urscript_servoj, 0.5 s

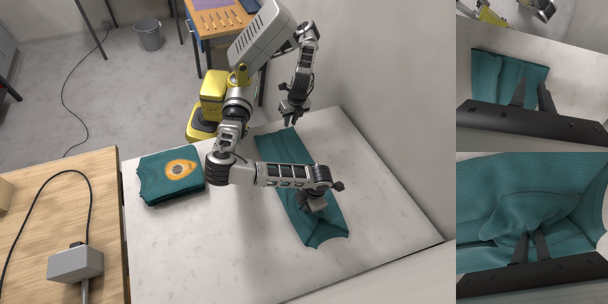R joints 3 119 -6 106 -63 81 -19, 346 -447 19, 0 -1 -100, 49 -87 1, 15. L joints 126 -6 -90 92 126 -86 34, 272 -117 77, 0 -1 -100, 88 47 -1, 22. Torso joints 147. Base. Camera 165 -817 856, -13 55 -83, 98 18 -3
servoj([0.0577, 2.0782, -0.1012, 1.8447, -1.0926, 1.4089, -0.3241]) # right
rq_move(221) # right
servoj([2.1995, -0.1011, -1.5637, 1.5975, 2.1987, -1.4960, 0.5972]) # left
rq_move(204) # left
set_torso([0.147])
set_base([0.000, 0.000, 0.0000])

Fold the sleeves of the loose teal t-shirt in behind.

servoj([0.0531, 2.0761, -0.0996, 1.8505, -1.0901, 1.4071, -0.3195]) # right
rq_move(247) # right
servoj([2.1992, -0.1018, -1.5639, 1.5959, 2.1988, -1.4967, 0.5963]) # left
set_base([0.000, 0.000, -0.0002])
